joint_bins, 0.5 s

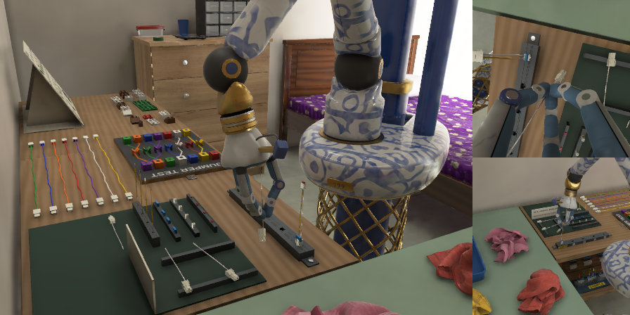R joints -4 33 -19 109 36 50 10, 490 -17 77, -1 29 -96, 65 -72 -23, 0, tips 0 -9 147, 4 2 145, -6 4 146. Torso joints 480. Camera 1073 298 430, -79 -50 -36, -54 84 1

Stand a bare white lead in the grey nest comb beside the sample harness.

104 152 103 93 105 195 237 0 128 128 128 128 128 128 128 128 128 128
